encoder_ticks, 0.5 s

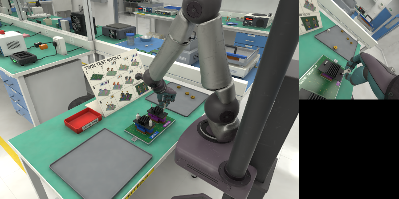R joints -40 20 -38 132 -42 43 128, 360 -92 128, 0 -4 -100, 0 -100 4, 7, tips 15 36 123, 24 58 125, 6 58 125, -10 43 56, -22 42 51. Torso joints 675. Base. Camera -96 616 680, 52 -67 -53, -79 -62 1
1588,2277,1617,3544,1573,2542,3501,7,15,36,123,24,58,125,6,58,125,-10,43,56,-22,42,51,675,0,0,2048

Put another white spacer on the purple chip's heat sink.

1598,2295,1621,3542,1580,2527,3496,0,17,49,119,22,51,123,6,51,122,-11,43,55,-22,41,51,675,0,0,2048
